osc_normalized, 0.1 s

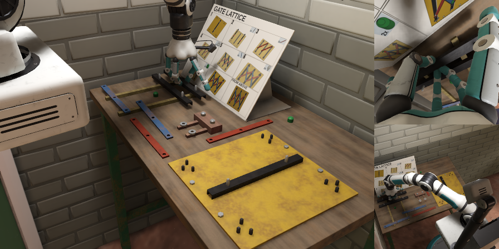R 631 361 38, 1 1 -100, -100 8 -1, 15, tips 0 -18 146, 105 -34 136, 7 13 145, -7 13 146, -105 -34 136. Base. Camera 40 -538 512, 48 71 -52, 83 -56 0

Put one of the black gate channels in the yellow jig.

[-0.019, -0.075, 0.060, 0.000, 0.000, -0.071, 0.99, 0.000, 0.000, 0.000, -0.008, 0.003, 0.004, 0.006, -0.002, 0.002, 0.000, 0.000, 0.000, 0.011, 0.004, 0.006, 0.000, 0.000, 0.000]
